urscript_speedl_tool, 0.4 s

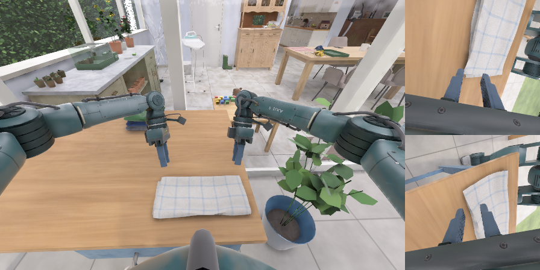R 122 406 359, -12 86 -50, 2 -50 -87, 28. L -132 405 351, 15 86 -49, 2 -50 -87, 31. Base. Head 0 39. Camera 1301, 0 63 78, 100 0 0

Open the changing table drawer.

speedl(in_tool([-0.002, 0.011, -0.017, 0.00, 0.00, 0.00]), a=5) # right
rq_move(189) # right
speedl(in_tool([0.003, 0.010, -0.017, 0.00, 0.00, 0.00]), a=5) # left
rq_move(183) # left
set_base([0.000, 0.000, 0.000])
set_head([0.00, 0.00])
